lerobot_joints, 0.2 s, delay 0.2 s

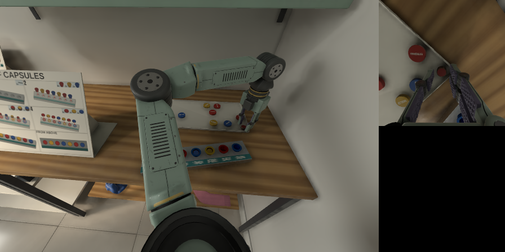R joints -29 110 85 98 70 92 -23, 694 -190 837, 0 0 -100, -72 -69 0, 34. Torso joints 514. Base. Head 6 45. Camera 237 9 1247, 71 8 -70, 11 -99 0
{"j1.pos": -29.3, "j2.pos": 110.1, "j3.pos": 85.3, "j4.pos": 97.7, "j5.pos": 69.6, "j6.pos": 91.9, "j7.pos": -23.4, "grip.pos": 28, "t1.pos": 514.0, "forward.pos": 0.0, "left.pos": 0.0, "turn_left.pos": 0.0, "pan.pos": 6.0, "tilt.pos": 44.5}

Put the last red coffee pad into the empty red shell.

{"j1.pos": -29.7, "j2.pos": 109.6, "j3.pos": 85.8, "j4.pos": 97.1, "j5.pos": 70.2, "j6.pos": 91.7, "j7.pos": -22.3, "grip.pos": 28, "t1.pos": 514.0, "forward.pos": 0.0, "left.pos": 0.0, "turn_left.pos": 0.0, "pan.pos": 6.1, "tilt.pos": 44.5}
